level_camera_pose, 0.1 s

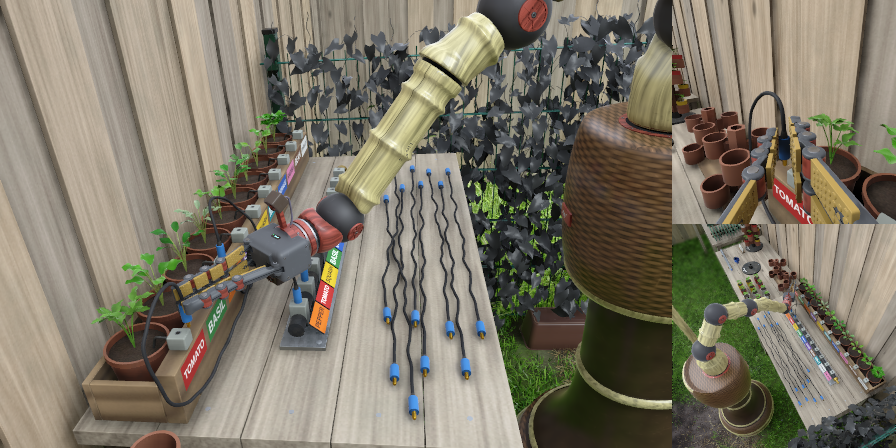R -229 411 611, -74 6 -67, -67 -1 74, 12. Base. Camera 579, -3 45 89, 100 7 0
R443603403426506433433499574012 B500500500

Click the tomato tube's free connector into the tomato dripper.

R438603404426506433433499574000
